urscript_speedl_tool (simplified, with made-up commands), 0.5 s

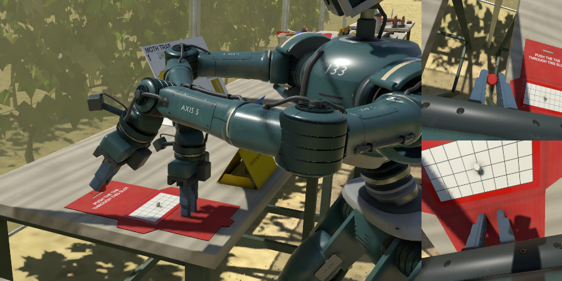R -38 489 1044, 0 100 0, 41 0 91, 20. L -196 367 897, -53 82 22, 38 0 92, 17. Base. Camera 503, 1 30 95, 100 -2 0

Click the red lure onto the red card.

right: speedl(in_tool([0.043, 0.036, -0.058, 0.00, -0.01, -0.01]), a=5)
right: rq_move(255)
left: speedl(in_tool([-0.014, 0.091, 0.020, -0.01, 0.00, 0.02]), a=5)
left: rq_move(254)
set_base([0.000, 0.000, 0.000])
